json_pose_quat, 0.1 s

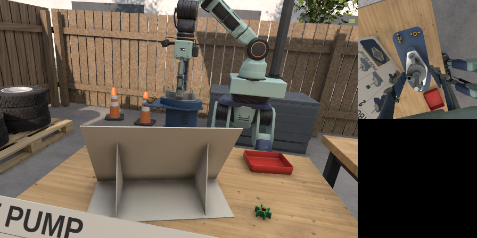R 416 -306 297, -1 0 -100, -100 0 1, 74. Base. Camera 1276 -177 479, -93 -14 -33, -17 98 7
{"arm": {"position": [0.416, -0.306, 0.297], "rotation": [0.003, 0.707, -0.707, -0.001], "gripper": 0.074}, "base": [0.000, 0.000, 0.000]}

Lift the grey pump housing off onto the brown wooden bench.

{"arm": {"position": [0.416, -0.306, 0.292], "rotation": [0.001, 0.707, -0.708, -0.001]}}
